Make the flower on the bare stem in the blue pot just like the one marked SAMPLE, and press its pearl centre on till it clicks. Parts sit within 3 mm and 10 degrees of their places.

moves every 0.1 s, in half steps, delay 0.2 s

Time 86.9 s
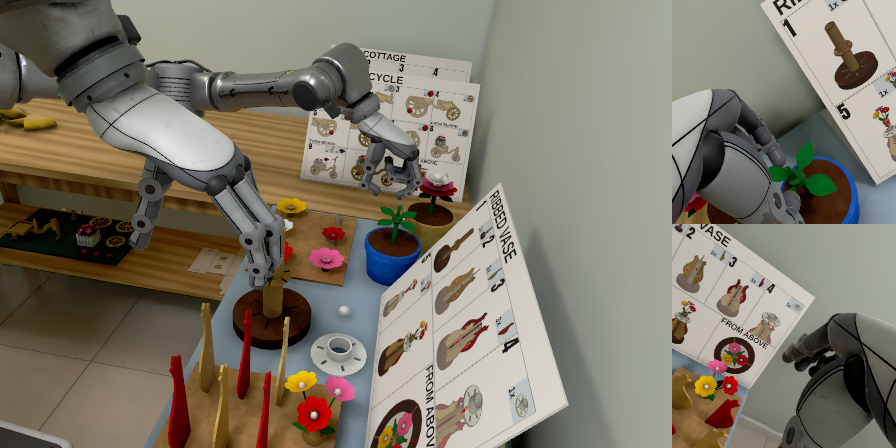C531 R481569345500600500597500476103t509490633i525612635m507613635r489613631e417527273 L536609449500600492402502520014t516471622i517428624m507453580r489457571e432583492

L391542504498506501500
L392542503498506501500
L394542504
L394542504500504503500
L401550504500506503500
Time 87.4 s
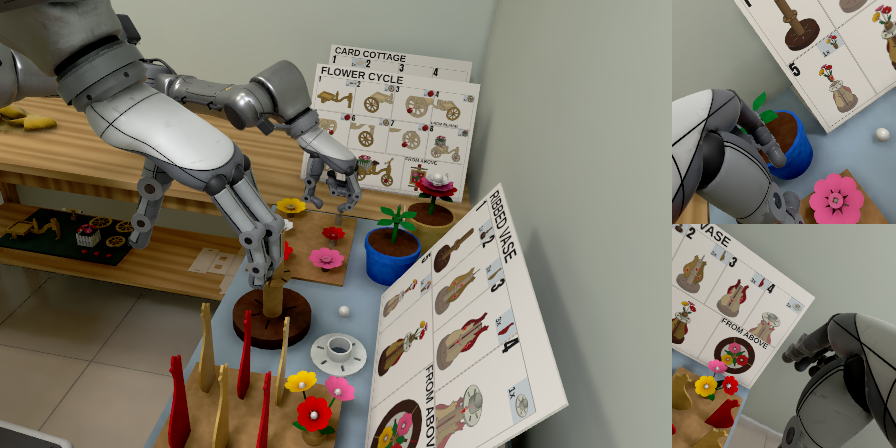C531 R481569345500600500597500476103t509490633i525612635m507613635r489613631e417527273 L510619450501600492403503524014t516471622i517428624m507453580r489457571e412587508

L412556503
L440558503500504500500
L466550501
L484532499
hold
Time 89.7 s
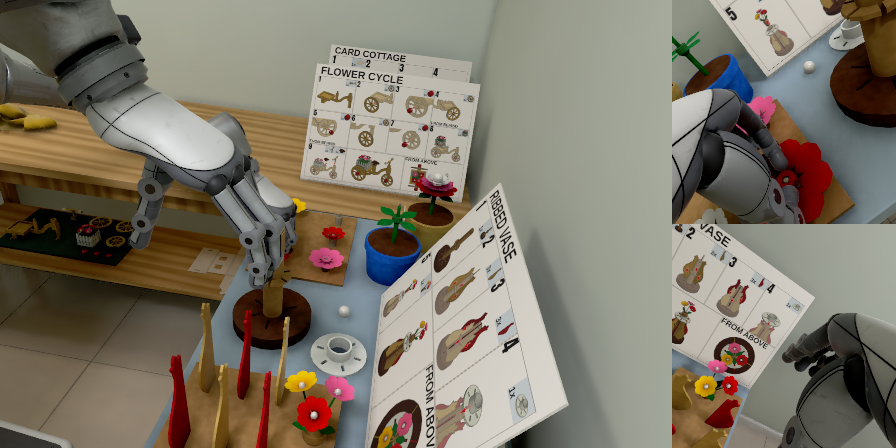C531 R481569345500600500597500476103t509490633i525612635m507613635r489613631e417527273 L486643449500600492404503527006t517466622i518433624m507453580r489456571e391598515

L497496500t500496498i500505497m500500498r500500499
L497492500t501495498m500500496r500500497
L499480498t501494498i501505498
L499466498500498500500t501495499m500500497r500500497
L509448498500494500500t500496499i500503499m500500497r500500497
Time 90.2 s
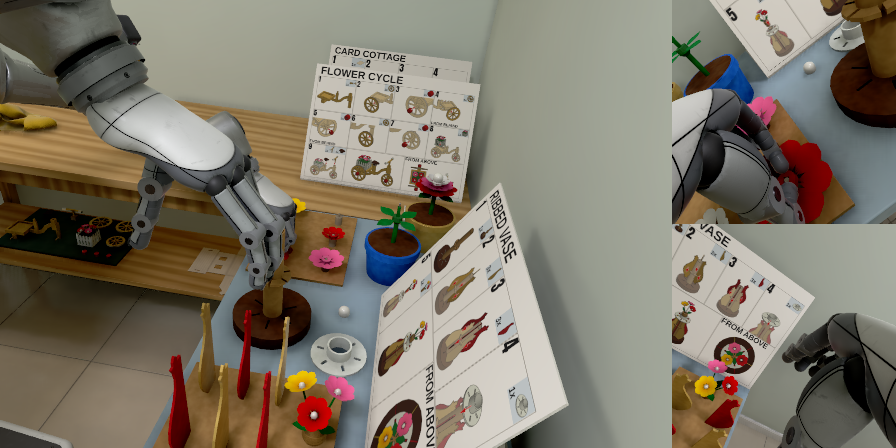C531 R481569345500600500597500476103t509490633i525612635m507613635r489613631e417527273 L486643450500600492404503527003t517463622i519435624m507453578r489456570e391597515

L526434498500488500500m500500497
L549430499500482500500r500499498
L570430497500478500500
L585434497500476500500
L591432495502476499500
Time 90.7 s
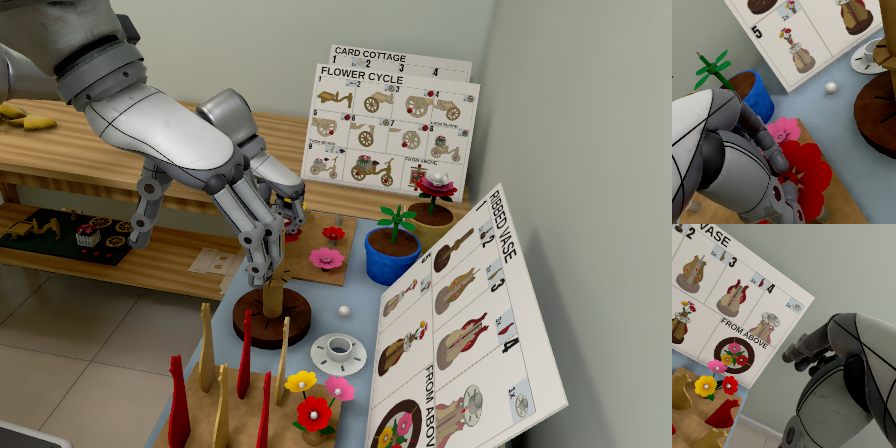C531 R481569345500600500597500476103t509490633i525612635m507613635r489613631e417527273 L491630449501600492402503520003t517463623i518435624m507453573r489456565e397592515

L592434496502476499500
L592434496502476499500t500496498i501505498m500500499
L595438497502474499500t500495498r500499499
L598442497502476499500i501506497m500499498r500499498
L600452498500476497500t500494498m500499497r500499497
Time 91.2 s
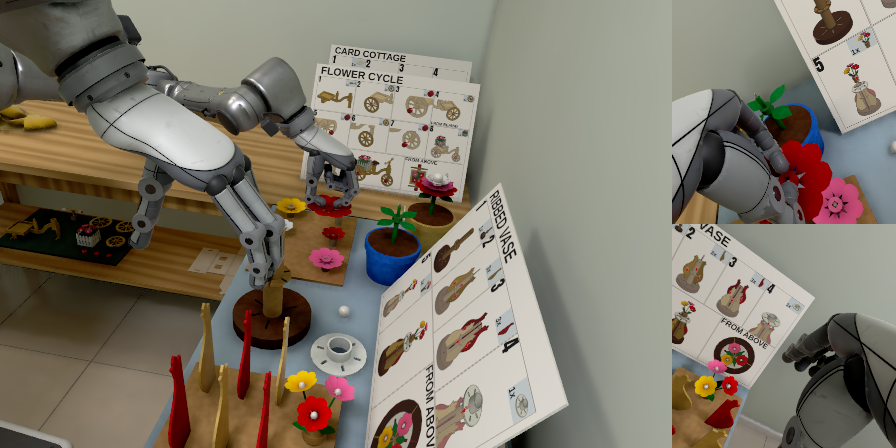C531 R481569345500600500597500476103t509490633i525612635m507613635r489613631e417527273 L515614449502600492400502499003t517463622i518435624m507453573r489455565e418589503

L599468496500476497500t500494498r500499497
L582490496502480496500t500494498m500500498
L558510497503486498500t500494498m500500498
L530518500503490498500
L512512499
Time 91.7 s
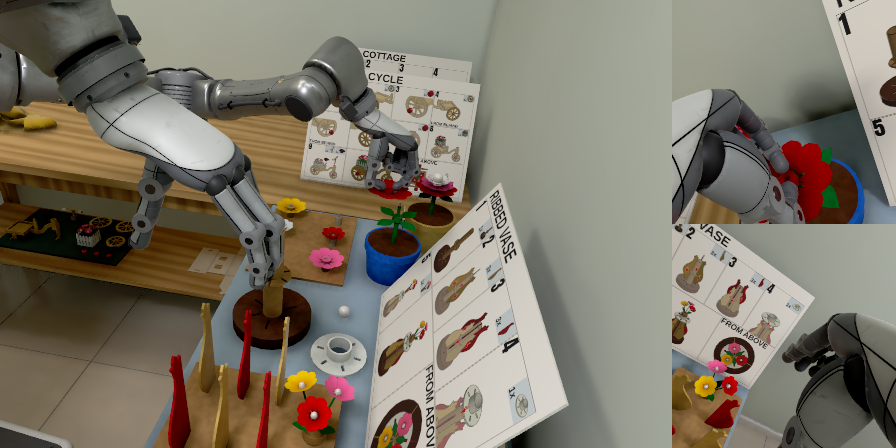C531 R481569345500600500597500476103t509490633i525612635m507613635r489613631e417527273 L540604449503600492402501478003t517463622i518435624m507452569r489454561e438584485

L500504500t500495499
Lt500497499i501504498m500500501r500501501
Lm500500503r500501502
Li500503499m500501504r500501503
Li500503499
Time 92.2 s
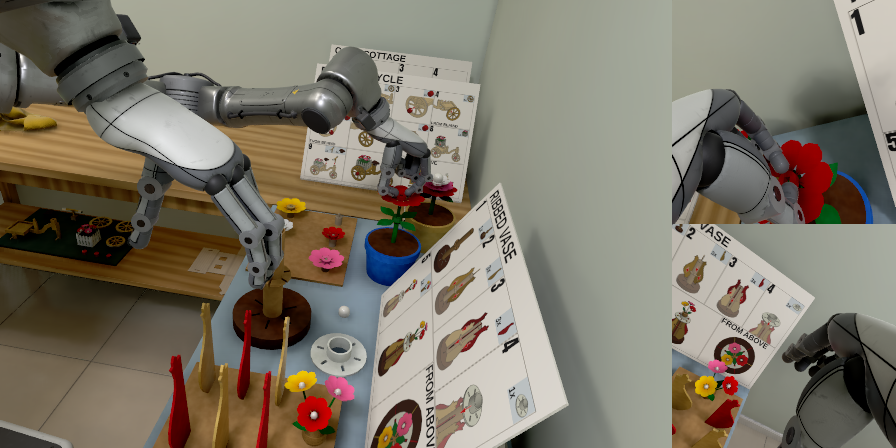C531 R481569345500600500597500476103t509490633i525612635m507613635r489613631e417527273 L544607449504600493403502474003t517463623i519436624m507452568r489454561e440585481

L497502500503498498500
L498506497506494495500
L498510497m500500501r500501501
L498512497
L497512500501500502500
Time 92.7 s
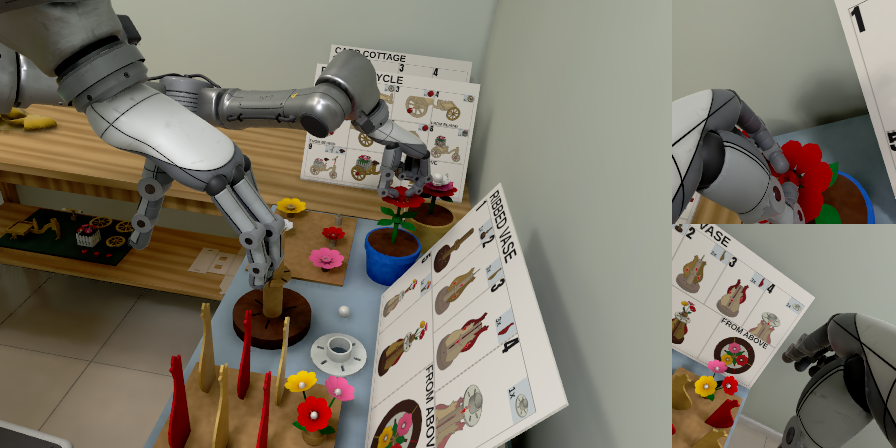C531 R481569345500600500597500476103t509490633i525612635m507613635r489613631e417527273 L544608449506600495404504473003t517463622i518435624m507453572r489455564e440586481

L497512500
L497510500
L497510500
L497504500
hold
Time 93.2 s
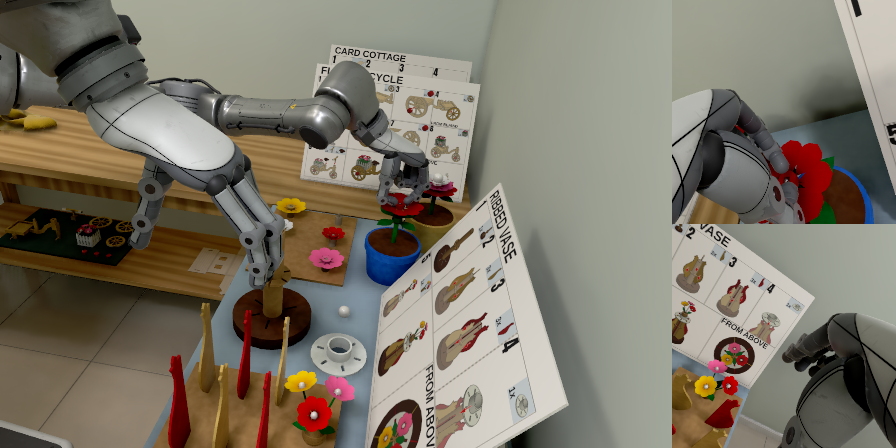C531 R481569345500600500597500476103t509490633i525612635m507613635r489613631e417527273 L544612449505600497404504472003t517463622i518435624m507453573r489456565e439587481

hold
L496506498
L496514498
L497518500
L497512500
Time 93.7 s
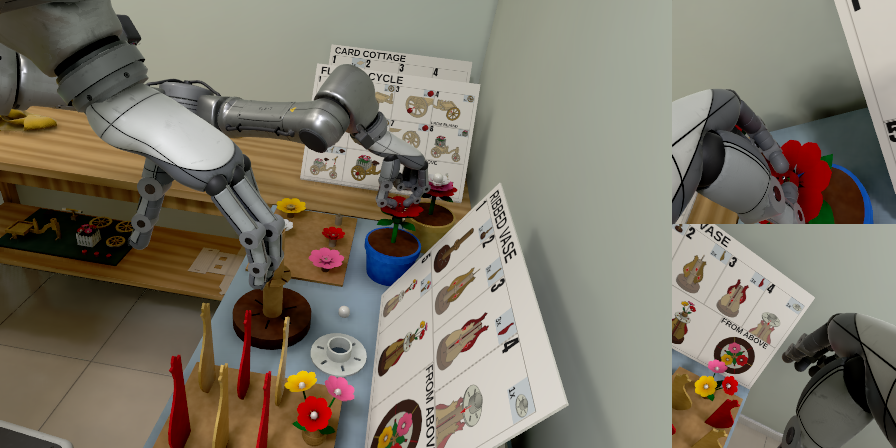C531 R481569345500600500597500476103t509490633i525612635m507613635r489613631e417527273 L544613449505600497404504472003t517463622i518435624m507453573r489456565e439588481

L496506498
hold
hold
Lt500498499i500502499
Lt500501500i500501500
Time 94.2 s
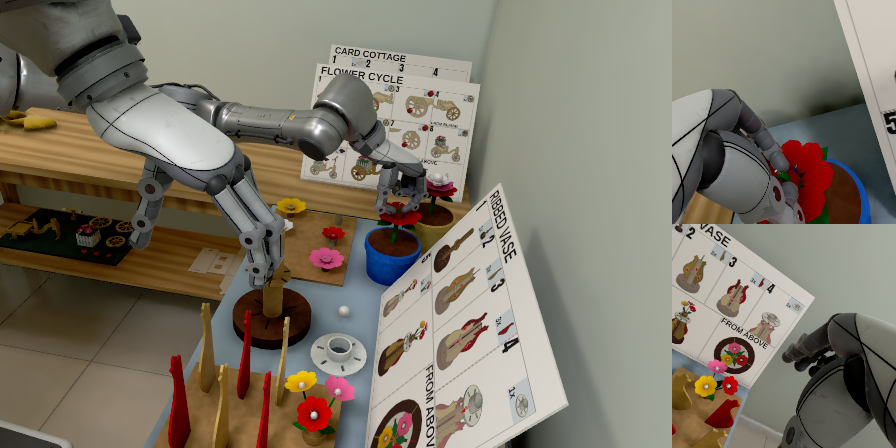C531 R481569345500600500597500476103t509490633i525612635m507613635r489613631e417527273 L544616449505600497404504472003t517463622i519436624m507453573r489456565e439590481

Li500499500
Lt500501500
L499496498t500502500i500498500
Li500498500
Lt500502500i500498500m500500501r500500501
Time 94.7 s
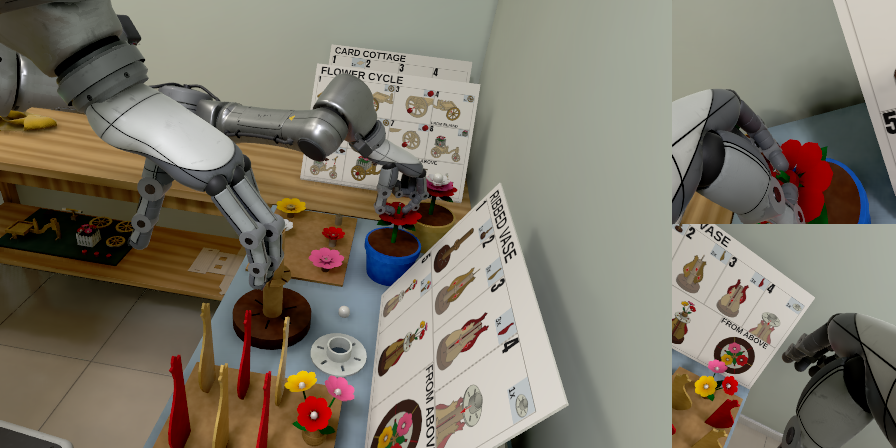C531 R481569345500600500597500476103t509490633i525612635m507613635r489613631e417527273 L544616449505600497404504472004t517464622i519435624m507453573r489456565e439590481

Lm500500504r500501503
Lm500500505r500501505
L496496498m500500505
L496484498r500500503
L497466500m500500502e509480498
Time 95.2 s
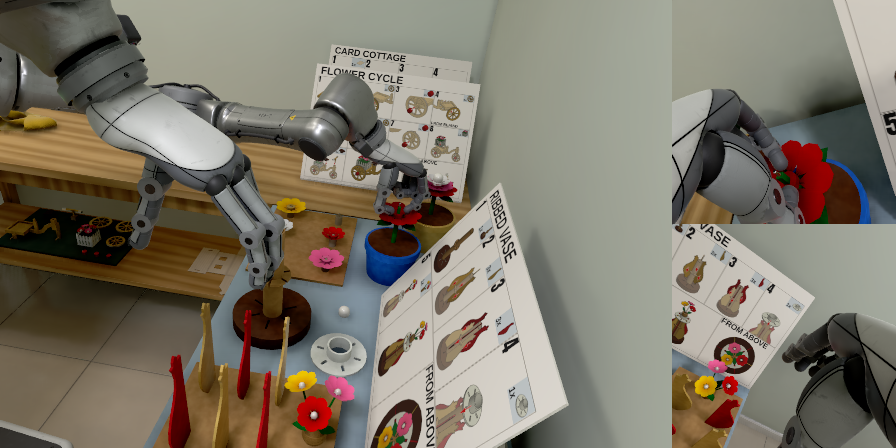C531 R481569345500600500597500476103t509490633i525612635m507613635r489613631e417527273 L544616449505600497404504472007t517466622i519432624m507453577r489457569e439590481

L492454499500502500500
L482454499500508500500
L460464497500516500500
L436482498498522501500
L419508498498528501500
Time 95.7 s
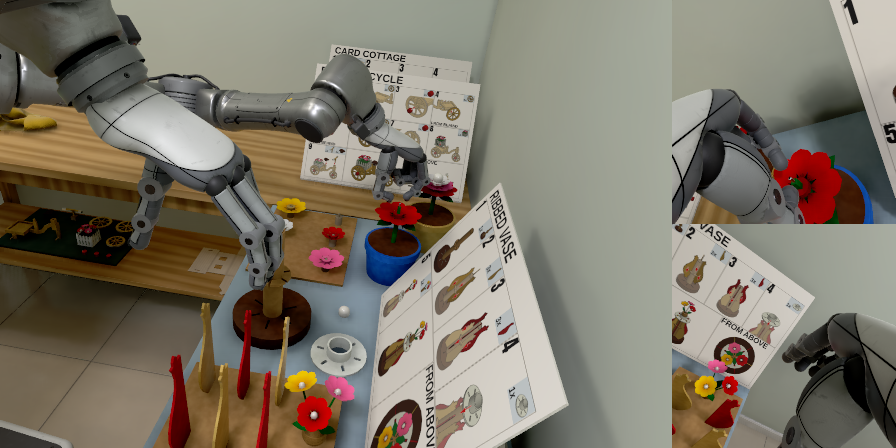C531 R481569345500600500597500476103t509490633i525612635m507613635r489613631e417527273 L542608448505600497403504476007t517466622i519432624m507453580r489457571e439586483

L413536497497530502500
L416560498497532502500
L426574498497534502500
L439584495497534502500
L452586496497532502500e455524526
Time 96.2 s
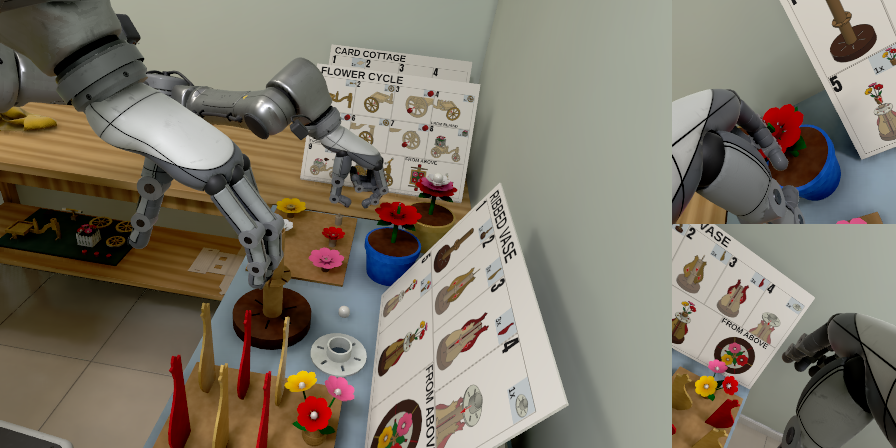C531 R481569345500600500597500476103t509490633i525612635m507613635r489613631e417527273 L522616448504600494400504500007t517466622i519432624m507453580r489457571e425590497

L466580498497526502500
L480564500498520501500
L490544500498514501500
hold
hold
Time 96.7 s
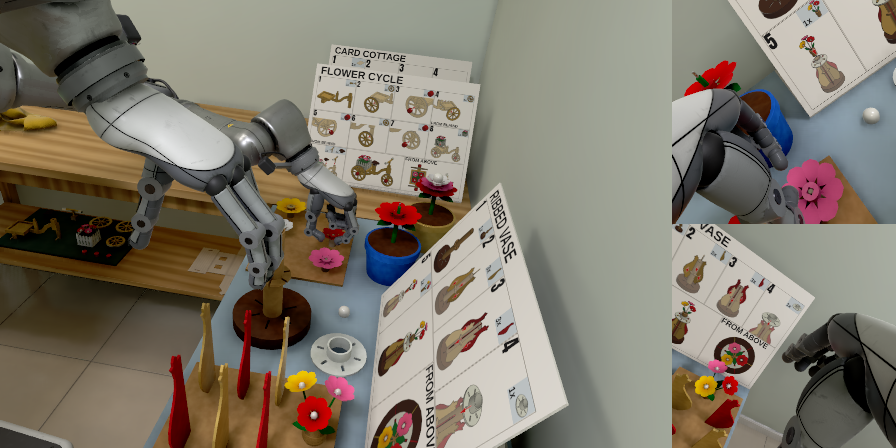C531 R481569345500600500597500476103t509490633i525612635m507613635r489613631e417527273 L514635447501600492403503524007t517466622i519432624m507453580r489457571e413596504

hold
hold
L497508492
L495518486
L495524486
L497522492
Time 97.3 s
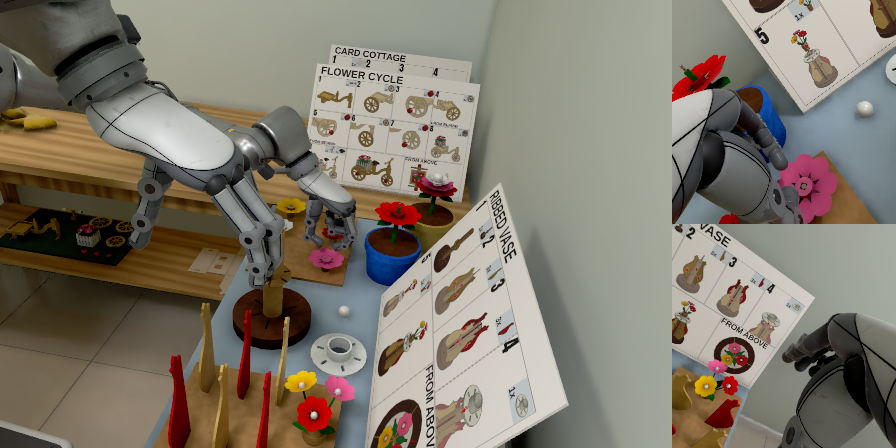C531 R481569345500600500597500476103t509490633i525612635m507613635r489613631e417527273 L513638447500600492403503525007t517466622i519432624m507453580r489457571e413597504

L496520495
L496516498
L497508500
L497502500
hold
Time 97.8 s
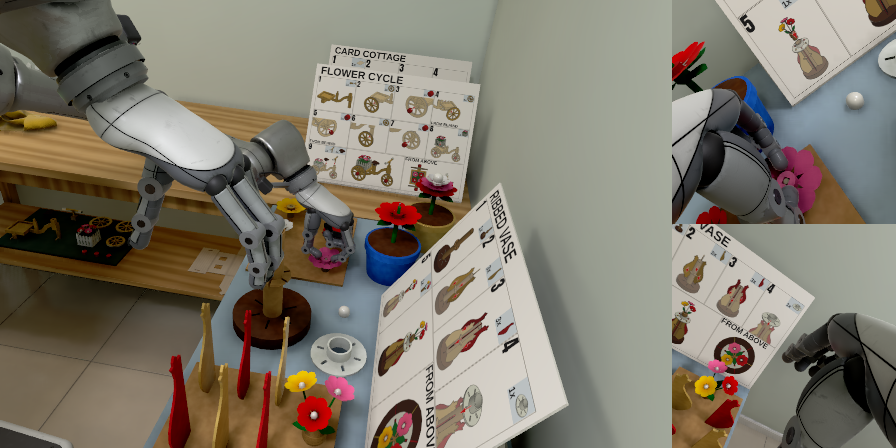C531 R481569345500600500597500476103t509490633i525612635m507613635r489613631e417527273 L513643445501600492403503525007t517466622i519433624m507453580r489457571e412600502

Li499499500
hold
hold
hold
Lt500499501i500500501
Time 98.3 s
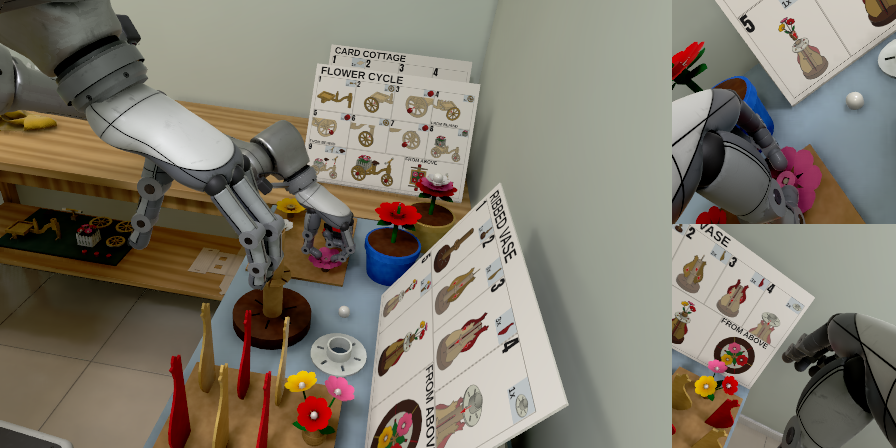C531 R481569345500600500597500476103t509490633i525612635m507613635r489613631e417527273 L513643445501600492403503525007t517466622i518433623m507453580r489457571e412600502

Lt500496501i500504501
Lt501496500
Lt501495500i501505500
Lt500498499i500502499
L497498500t501495498i501504497m500500499r500500499
L497490500t501494498i501505497m500500496r500500497
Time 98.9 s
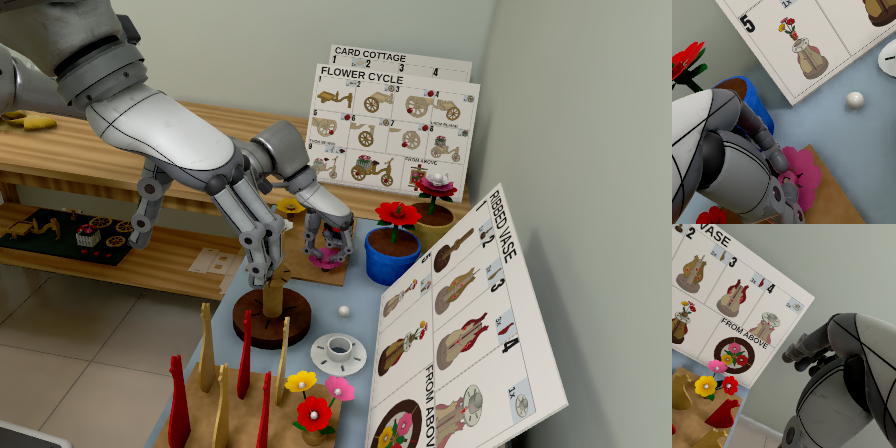C531 R481569345500600500597500476103t509490633i525612635m507613635r489613631e417527273 L513643445501600492403503525003t517463623i519435624m507453580r489457571e412600502

L497476500
L499464498500504500500m500500497r500500497
L500458497500508500500m500500497r500500497
L502456499500512500500t500496499i500503499m500500497r500500497
L503456500500514500500m500500497r500499498
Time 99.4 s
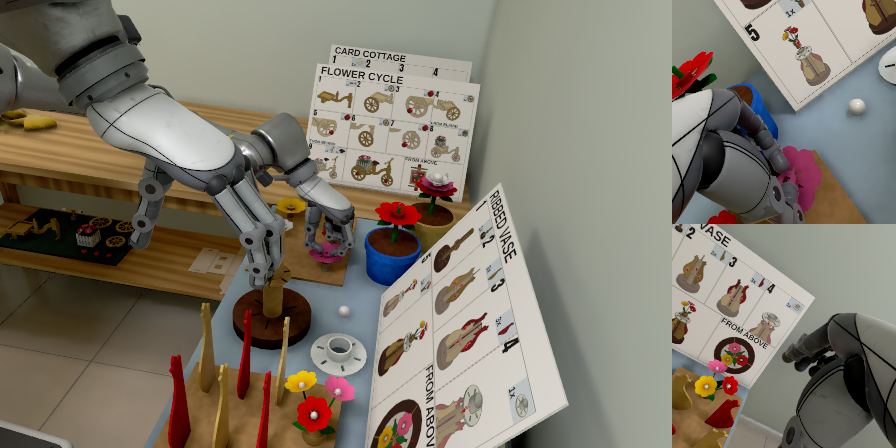C531 R481569345500600500597500476103t509490633i525612635m507613635r489613631e417527273 L513639445500600492404503527003t517463623i519435623m507453575r489457567e413598503

L506456501500514500500
L507458500500514500500m500499500r500499500
L507460500500514500500
L507460500500514500500
L508460501500512500500
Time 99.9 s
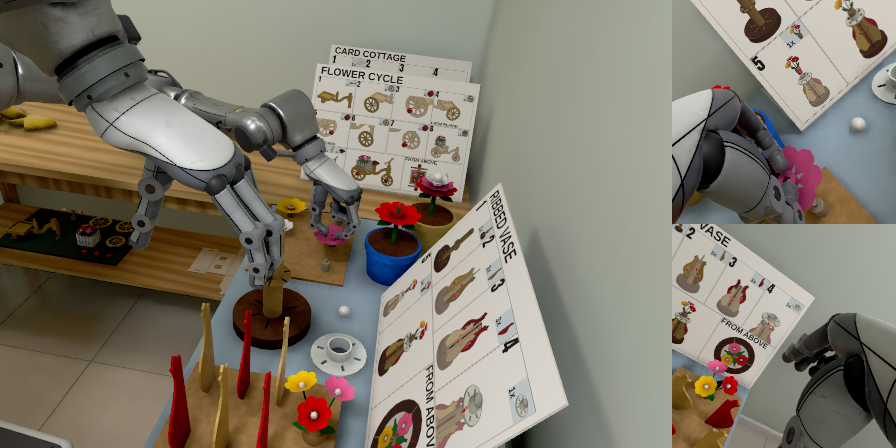C531 R481569345500600500597500476103t509490633i525612635m507613635r489613631e417527273 L515628445499600492408502538003t517463623i518435624m507453572r489456565e416591504

L510460500500512500500
L510462500500512500500
L513464500500512500500
L513466500500512500500
L514466499500512500500
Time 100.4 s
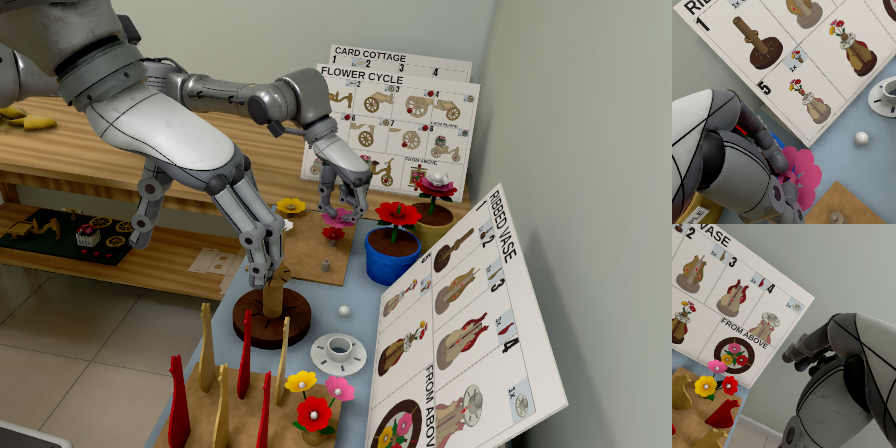C531 R481569345500600500597500476103t509490633i525612635m507613635r489613631e417527273 L518619446498600492413502548003t517463623i518435624m507452573r489455565e420585504

L514466499499512498500
L516468501499512498500
L514470502500512500500
L517474500500510500500
L520478500500510500500
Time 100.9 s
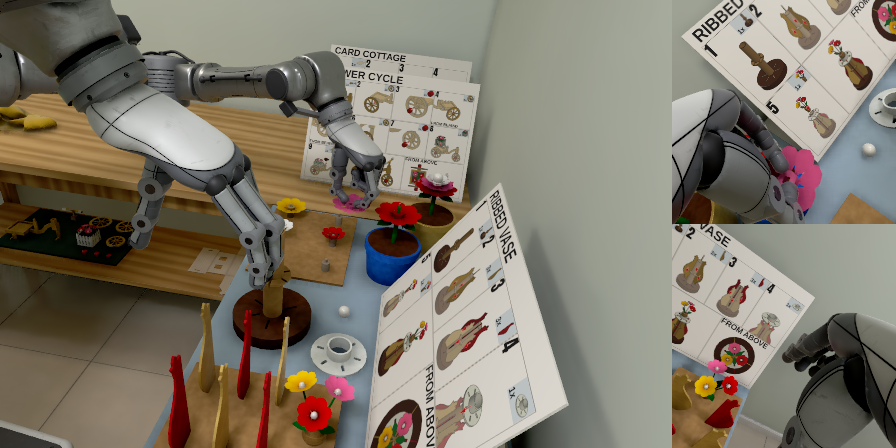C531 R481569345500600500597500476103t509490633i525612635m507613635r489613631e417527273 L522611446498600492418503558003t517463623i518435624m507452573r489455565e424581501

L521480502502510499500
L521480502502510499500
L521482502502510499500t501495498i501505498m500500499r500500499
L521482502500510500500m500500498r500499498
L521484502500508500500t501494498i501506498m500500498r500499498
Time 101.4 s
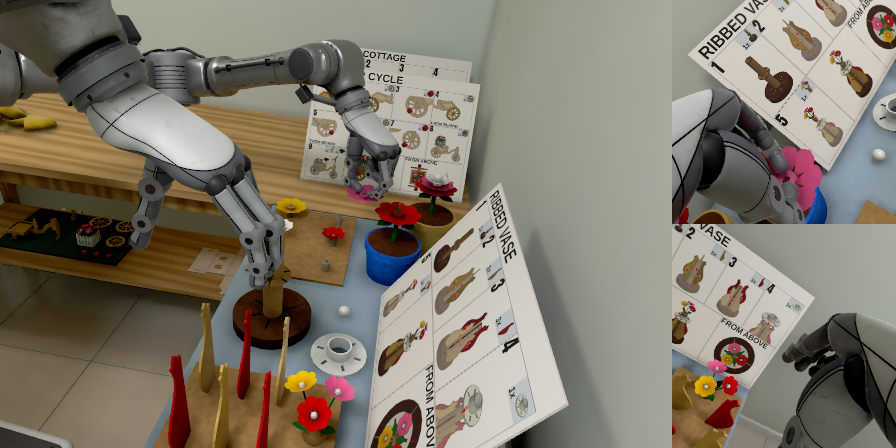C531 R481569345500600500597500476103t509490633i525612635m507613635r489613631e417527273 L528607447497600492424503565003t517463623i518435624m507452573r489455565e430578496

L521488502500508500500m500500497r500499498
L523492500502508499500r500499498
L523494500502508499500m500499498r500499498
L523496500500508497500
L520498500500508500500
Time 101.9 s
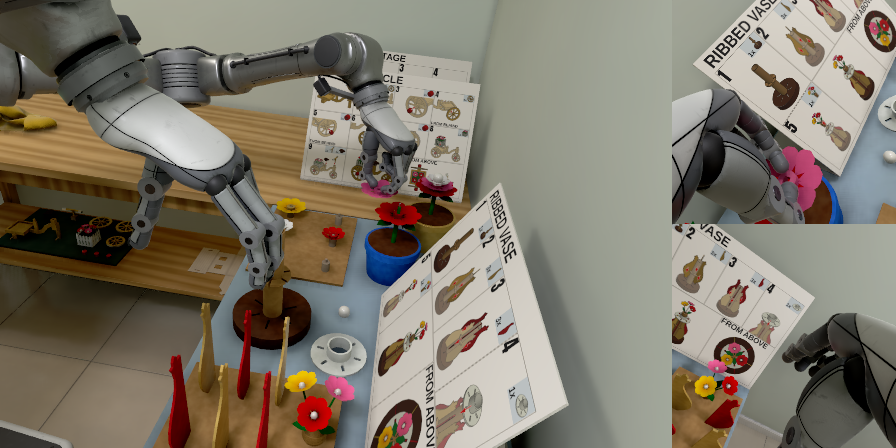C531 R481569345500600500597500476103t509490633i525612635m507613635r489613631e417527273 L534604448496600493430502571003t517463623i518435624m507452569r489454562e437576490

L521496502500508500500
L520496500502508499500
L518502501502508499500
L516508501502508499500
L516510501502508499500
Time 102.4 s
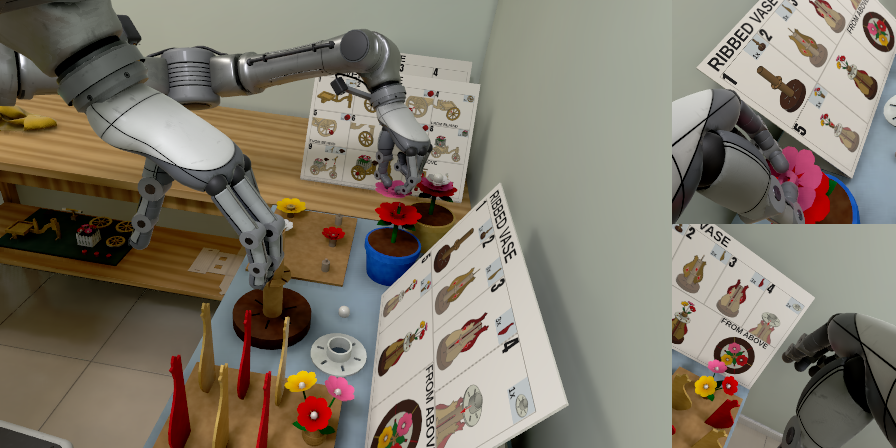C531 R481569345500600500597500476103t509490633i525612635m507613635r489613631e417527273 L541604448496600493435503576003t517463623i518435624m507451568r489453561e443573482

L512512499502508499500
L506506498
hold
Lt501495498i501504498
Lt500497499i500503499m500501502r500501502
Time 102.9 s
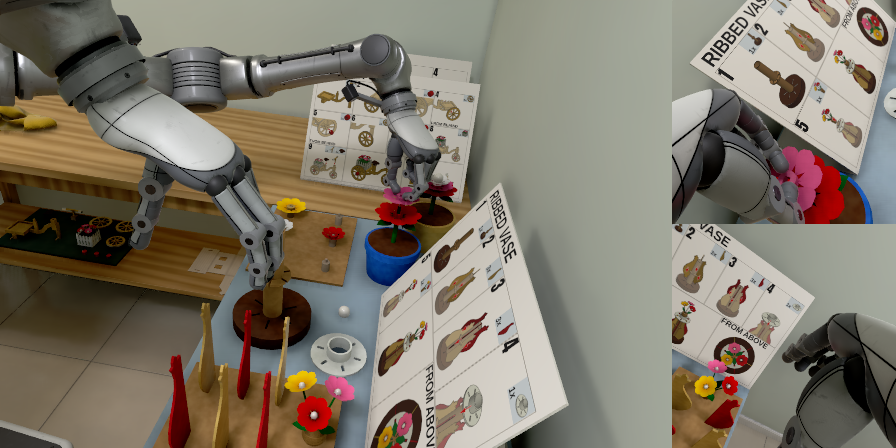C531 R481569345500600500597500476103t509490633i525612635m507613635r489613631e417527273 L544607449495600493440502580003t517463623i518435624m507451568r489453561e447571475

Lm500501503r500501503
Lm500501504r500501503
L495498496r500501502
hold
hold
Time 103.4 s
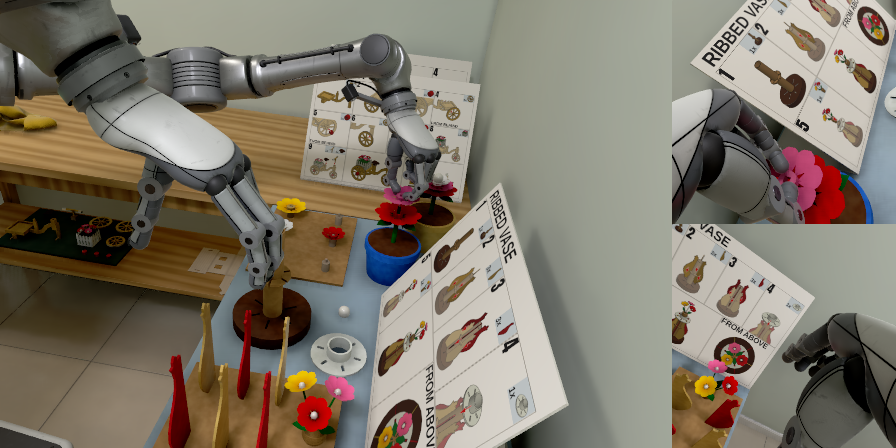C531 R481569345500600500597500476103t509490633i525612635m507613635r489613631e417527273 L544607449496600494440502580003t517463623i518435624m507452572r489455564e447571475

hold
L497502500491502504500
L498506501484502509500
L498510501
L496510498497500502500t501496498i501504498
L494510499t500497499i500503499
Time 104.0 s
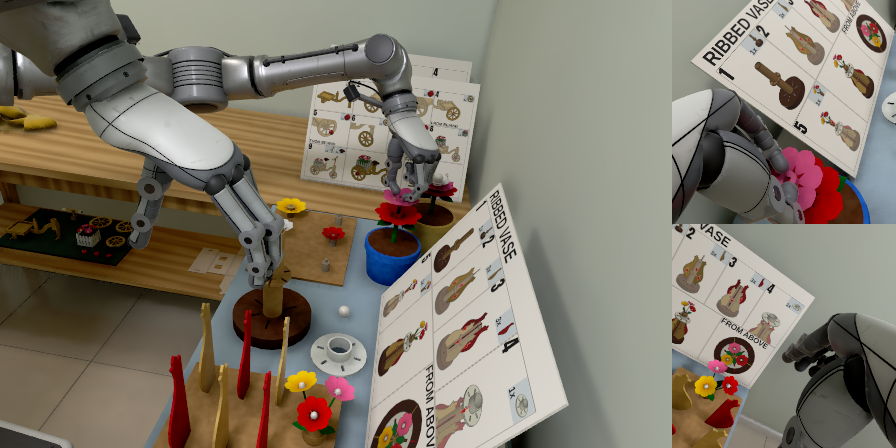C531 R481569345500600500597500476103t509490633i525612635m507613635r489613631e417527273 L544608449492599488440505580003t517463623i518435624m507453572r489455564e449570472

L494510499
L494510499
L494510499m500500501r500500501
L496506498
hold
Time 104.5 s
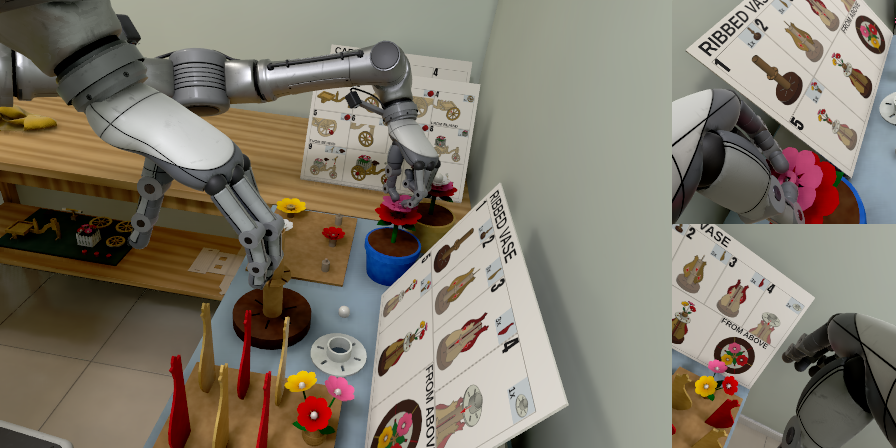C531 R481569345500600500597500476103t509490633i525612635m507613635r489613631e417527273 L544612449491599487440505580003t517463623i518435624m507453573r489455564e449571471

hold
hold
hold
L493500498
L493504498
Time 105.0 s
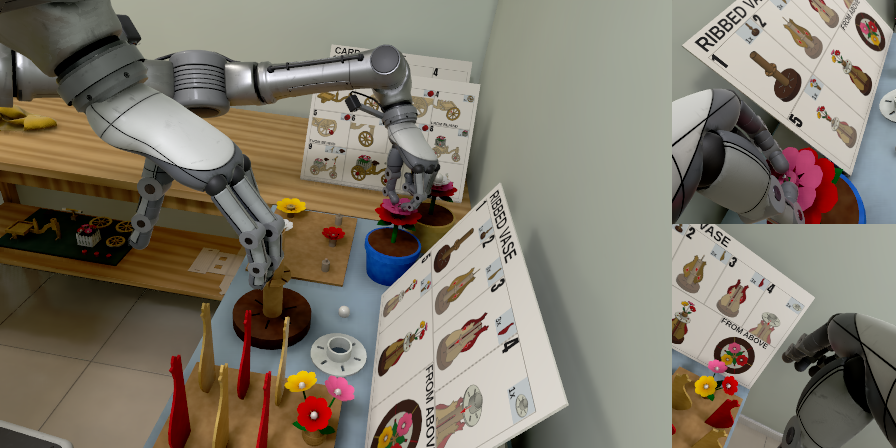C531 R481569345500600500597500476103t509490633i525612635m507613635r489613631e417527273 L545613449491599487440505580003t517463623i518435624m507453573r489455565e449571471

L494506499
L496506498
hold
hold
hold
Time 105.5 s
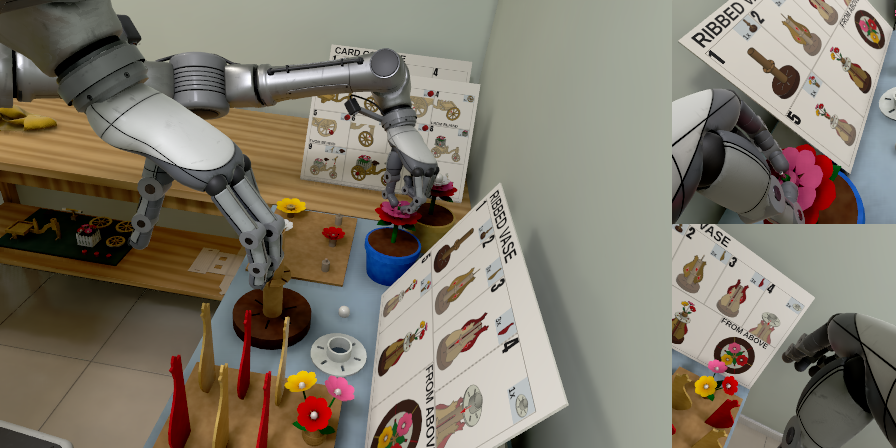C531 R481569345500600500597500476103t509490633i525612635m507613635r489613631e417527273 L545614449491599487440505580003t517463623i518435624m507453573r489455565e449572471

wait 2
Lt500499500i500501500
Lt500501500i500499500
hold
Lt500502500i500498500
Lt500503500i500497500m500500502r500501502
Lm500500504r500501504
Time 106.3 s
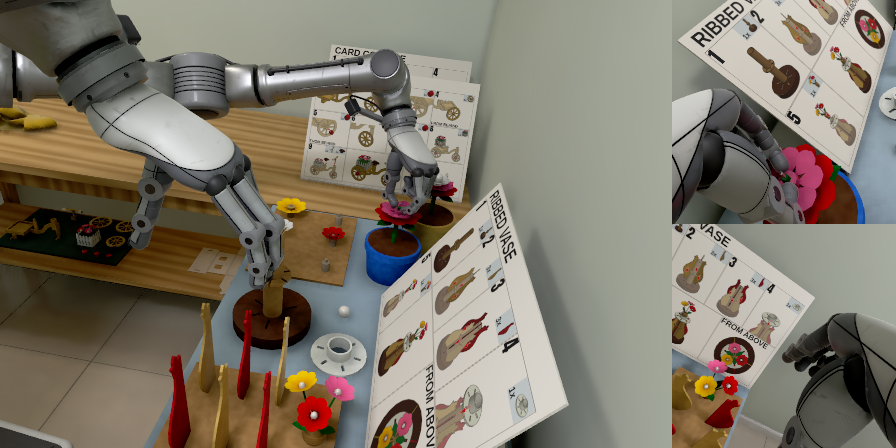C531 R481569345500600500597500476103t509490633i525612635m507613635r489613631e417527273 L545615449491599487440505580004t517464623i518434624m507453573r489455565e449572471

Lm499500504
hold
L494496499m500500501
L494490499
L493474498
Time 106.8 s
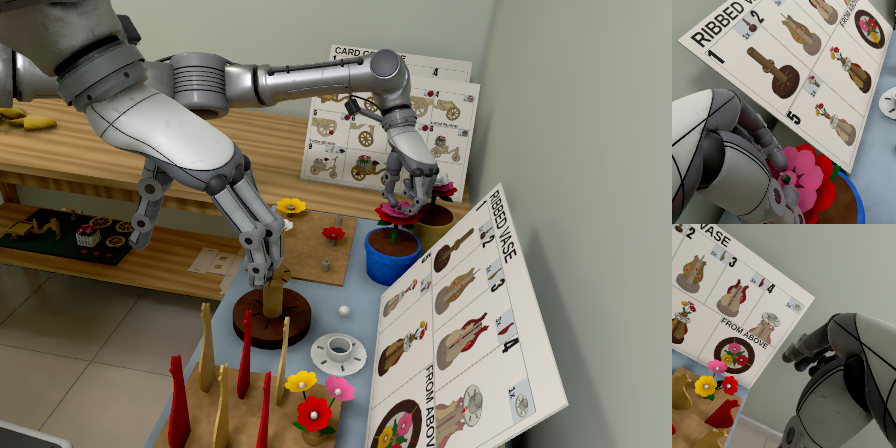C531 R481569345500600500597500476103t509490633i525612635m507613635r489613631e417527273 L544614449491599487440505580008t517466623i518432624m507453578r489456569e449572471

L490458500500498500500m500500501r500500501
L474458509500496500500m500500502r500500502
L452468519500494500500e460514567
L427492532502490499500e434528599
L407510539502488499500
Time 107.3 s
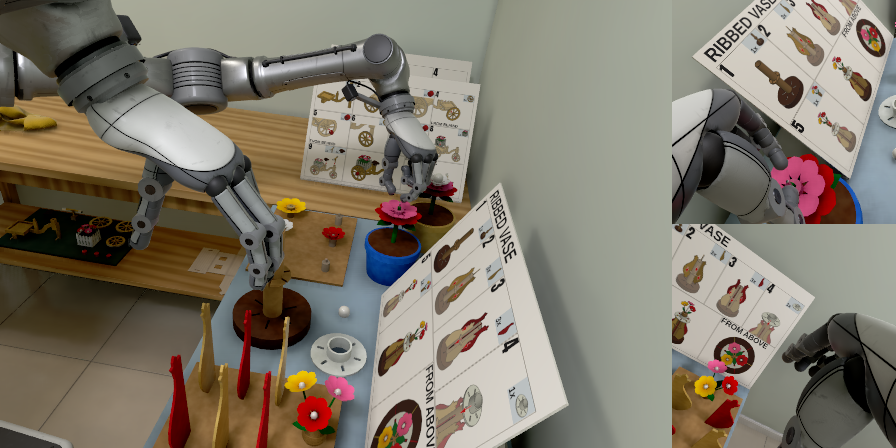C531 R481569345500600500597500476103t509490633i525612635m507613635r489613631e417527273 L542608450491599487439505579008t517466623i518432624m507453579r489456571e447571475

L399528542500488500500
L398536541500488503500
L400542540500488503500
L401544541501488502500
L402548543500486500500
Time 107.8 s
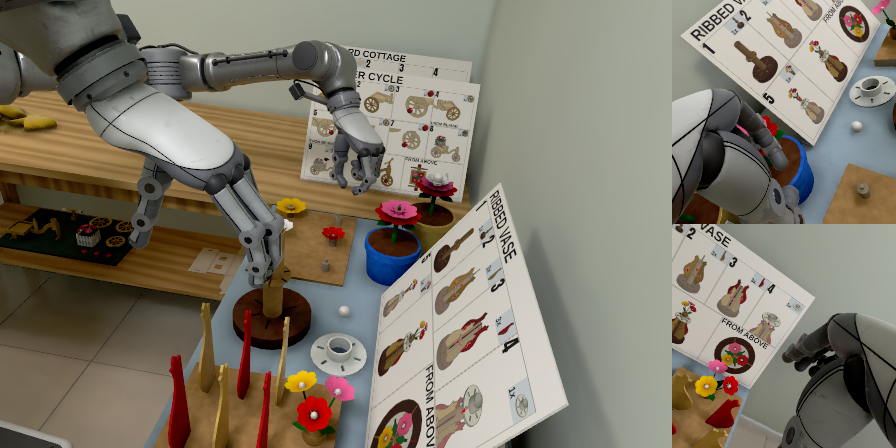C531 R481569345500600500597500476103t509490633i525612635m507613635r489613631e417527273 L519613460493599488431504572008t517466623i518432624m507453580r489456571e425578502

L404548542500486500500e403480560
L409556538501488502500
L422560533501490502500
L447560522501492502500
L470552510501494502500
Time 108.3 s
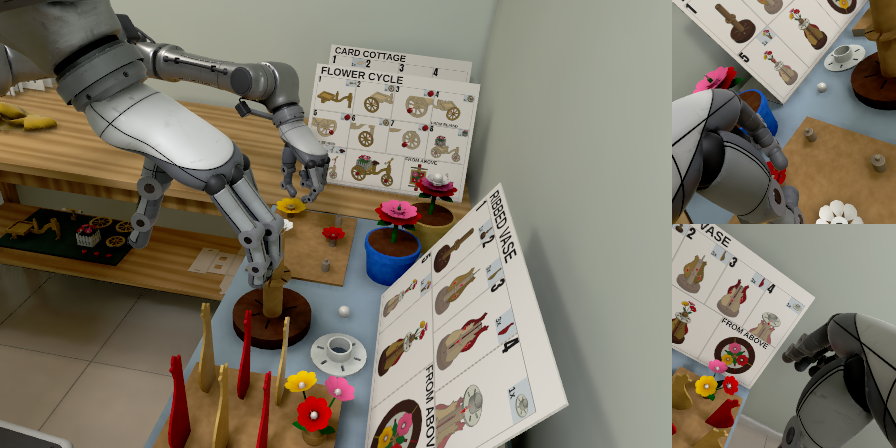C531 R480569345500600500597500476103t509490633i525612635m507613635r489613631e417527273 L496626471495599489423503564008t517466623i518432624m507453580r489456571e398574519

L487530502500496500500
L494510499
hold
hold
hold
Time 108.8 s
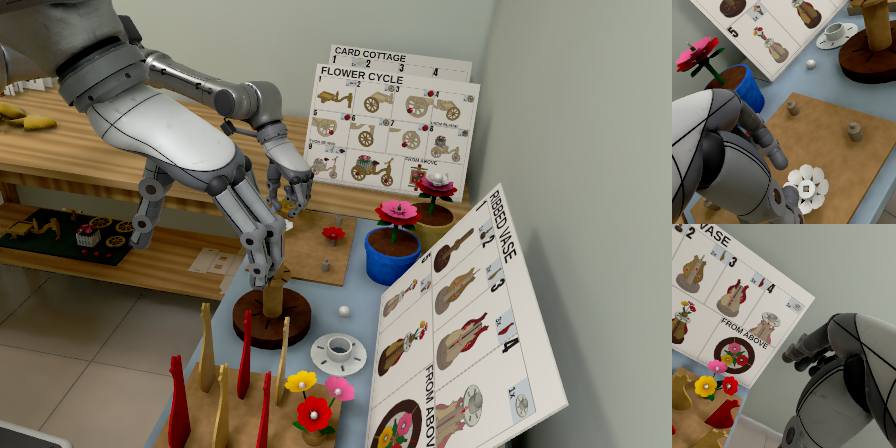C531 R481569345500600500597500476103t509490633i525612635m507613635r489613631e417527273 L490635473496599489420503560008t517466623i518432624m507453580r489456571e390576522

hold
L500498500
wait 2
L497496500
hold
Lt500501499i500500499
L495502496t499505499i499496499
L492504493t499508500i499493500
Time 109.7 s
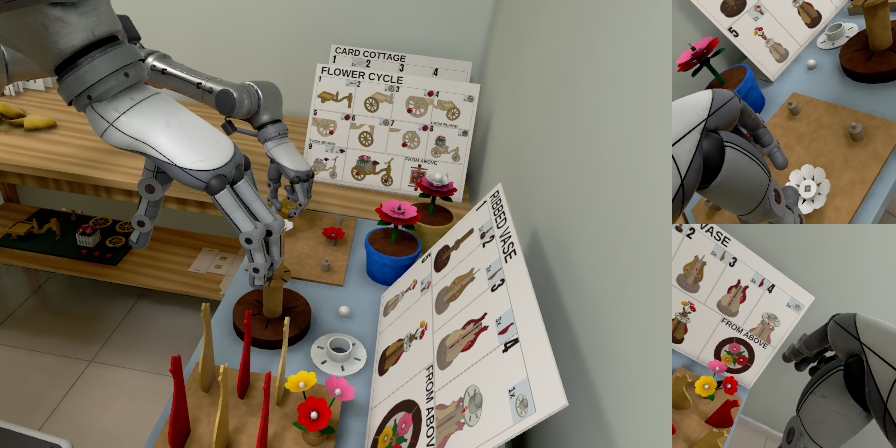C531 R481569345500600500597500476103t509490633i525612635m507613635r489613631e417527273 L491635473496599489420503560008t517466623i518432624m507453580r489456571e391576522

L492506493t498510500i498490500
L492508493t498511500i498490500
L494510495t499507500i499493500
L495508496
L496508498
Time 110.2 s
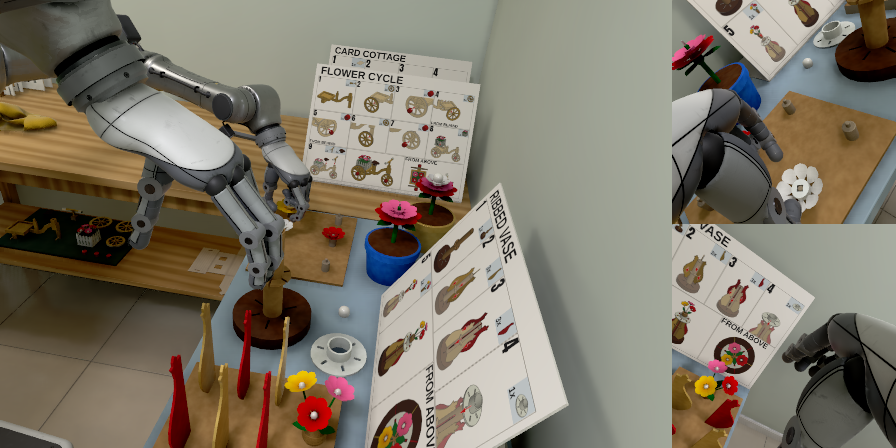C531 R481569345500600500597500476103t509490633i525612635m507613635r489613631e417527273 L489637472495599489420503560027t515479622i517419624m507453580r489456571e390576522

L496510498
L498510497
L498510497
L499508498
L497508500
